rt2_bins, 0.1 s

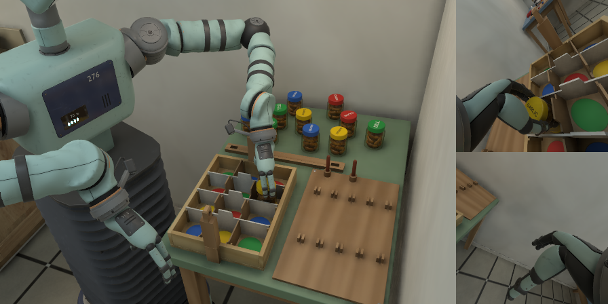R 508 -170 1038, -1 0 -100, 100 0 -1, 81, tips 13 -10 103, 18 89 104, 3 90 105. L 464 207 903, 0 1 -100, -77 64 0, 47, tips 13 -9 105, 18 -68 105, 3 -69 105. Base. Camera 949 -384 1624, -56 55 -62, 75 66 -9

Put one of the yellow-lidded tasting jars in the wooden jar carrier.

0 128 128 128 128 128 128 0 128 128 128 128 128 128 128 128 128 128 128 128 128 128 128 79 128 127 128 128 128 128 128 128 128 128 128 128
